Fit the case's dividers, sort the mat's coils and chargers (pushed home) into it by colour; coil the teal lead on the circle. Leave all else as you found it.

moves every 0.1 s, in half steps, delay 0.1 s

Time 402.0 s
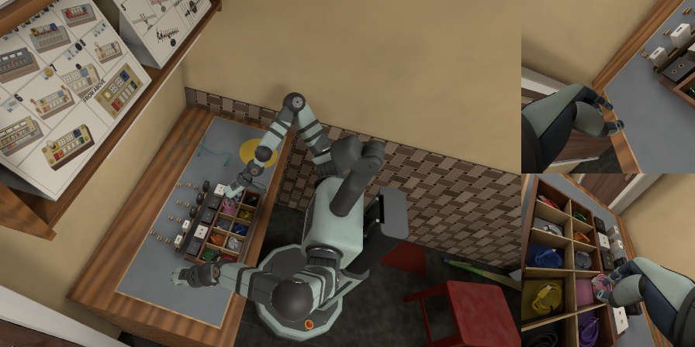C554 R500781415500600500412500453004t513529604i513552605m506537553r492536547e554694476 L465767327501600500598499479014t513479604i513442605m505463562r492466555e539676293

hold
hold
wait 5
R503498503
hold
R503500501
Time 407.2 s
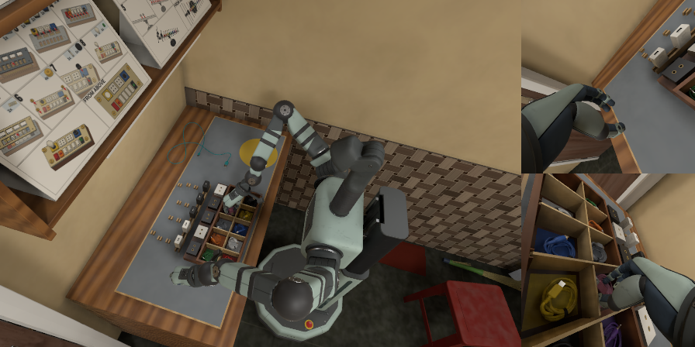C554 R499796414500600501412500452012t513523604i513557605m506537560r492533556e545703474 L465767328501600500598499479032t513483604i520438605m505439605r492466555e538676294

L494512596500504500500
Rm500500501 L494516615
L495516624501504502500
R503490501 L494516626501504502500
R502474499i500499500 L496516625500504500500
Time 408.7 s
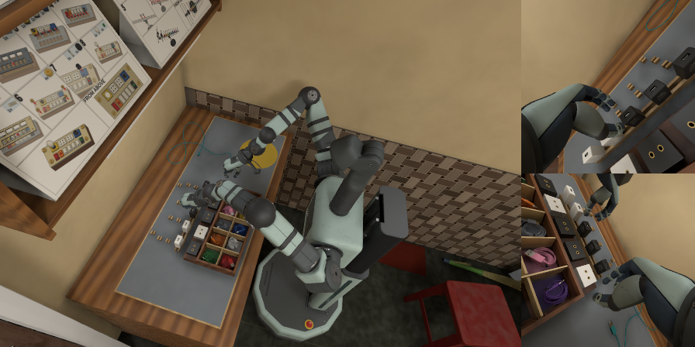C554 R497773446500600499400500491011t513523604i513557605m505536562r492533556e571694487 L459778404501600500596499472032t513483604i520438605m505439605r492466555e521689352

R494470598502538499500 L502504499
R497478572502528499500
R499486543501516502500
R500492517501506502500
R501496504502502499500
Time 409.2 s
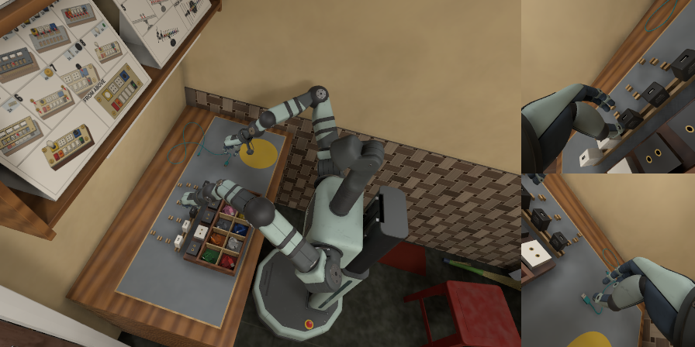C554 R495766469500600499402500520011t513523604i513557605m505536562r492533556e579695490 L459779405501600500596499472032t513483604i520438605m505439605r492466555e521690353

R501498497
hold
hold
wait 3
R500498496
hold
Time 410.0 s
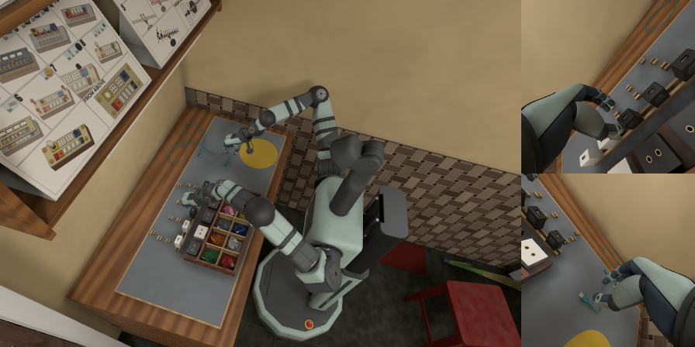C554 R495766470500600500402501521011t513523604i513557605m505536562r492533556e579695490 L459779405501600500596499472032t513483604i520438605m505439605r492466555e521690353

R500498496
hold
hold
L501516497500502500500
L501532497500504500500
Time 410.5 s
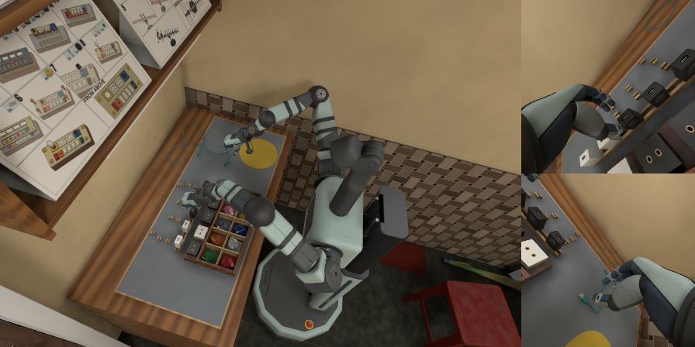C554 R495766469500600500402500521011t513523604i513557605m505536562r492533556e578695490 L459779405501600500596499472032t513483604i520438605m505439605r492466555e521690353

L499536498
L499534498
L501530497
L503526497
L503514497
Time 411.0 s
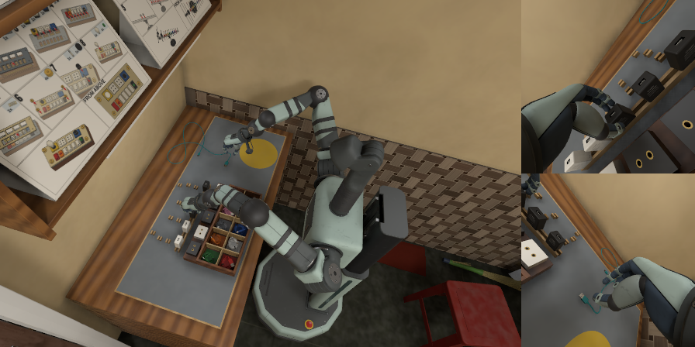C554 R495766470501600500402501521011t513523604i513557605m505536562r492533556e578695490 L458789404501600500596499471032t513483604i520438605m505439605r492466555e518695355

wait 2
L502498499t500499500i500502500m500502500
Lt500495500i500506500m500505500
hold
Lt500496500i500506500m500505500
Lt500496500i500506500m500505500
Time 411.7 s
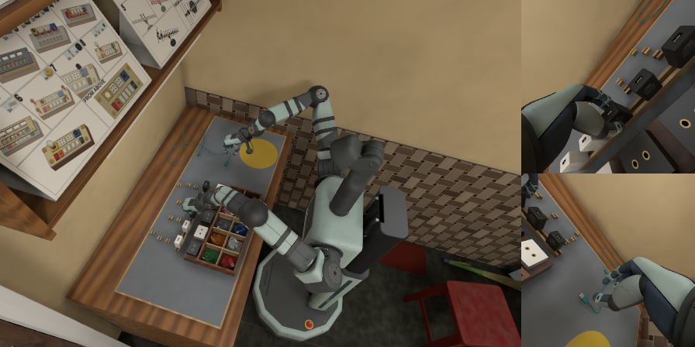C554 R495766470500600500402500521011t513523604i513557605m505536562r492533556e578695490 L458790405501600500596499471025t513480604i520443606m505442605r492466555e517696355

Lt500496500i500506500m500505500
Lt500501500i500501500m500505500
Lt500494499i499503499m500502499
L501500497500502500500t501487496i499506497m500504497r500500498
Lt502481494i499509497m500506496
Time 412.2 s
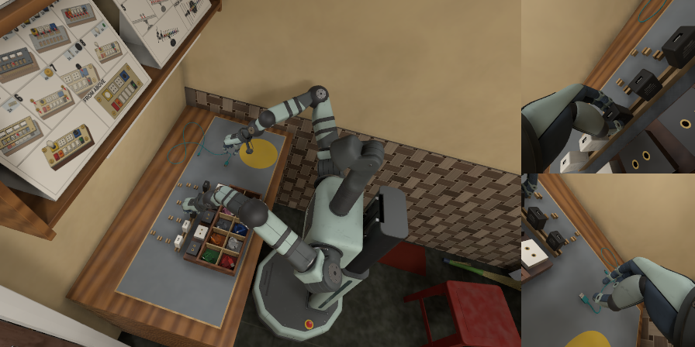C554 R495766470500600500402501521011t513523604i513557605m505536562r492533556e578695490 L458790405501600500596499471019t513479605i520447606m505447606r492466555e517696355

Lr500500498
Lm500508497r500500498
Li498510497r500500498
Lr500500498
L501494497
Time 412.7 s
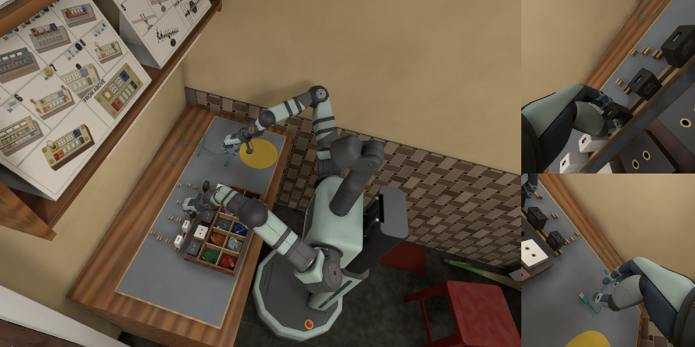C554 R495766470501600500402501521011t513523604i513557605m505536562r492533556e578695490 L458790405501600500595499470017t513476604i520447605m505447605r492466552e517696355

L501472497r500500498
L503446497
L504430494
L504426488r500499498
L506446455
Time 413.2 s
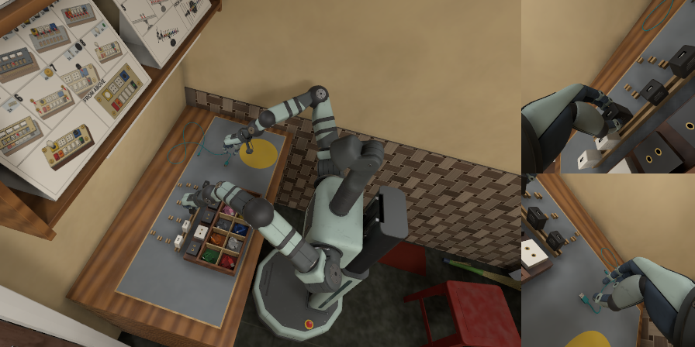C554 R495766470500600500402501521011t513523604i513557605m505536562r492533556e578695490 L458778404501600500595499470017t513476604i520447605m505447605r492466549e520690353

L511472421500498500500e504464437
L512490401
L514498394r500499499
L514502396
L513502405498500501500
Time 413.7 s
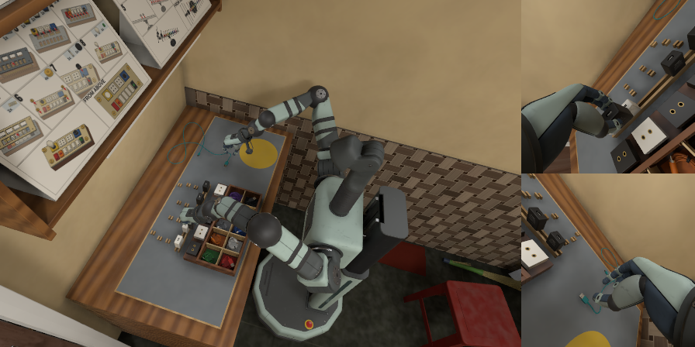C554 R495766469501600500402501521011t513523604i513557605m505536562r492533556e578695490 L462773381501600500596499471017t513476604i520447605m505447605r492464547e523680336

L512502423
L510504441500498500500
L506510464
L503514480
R502498499 L501512491
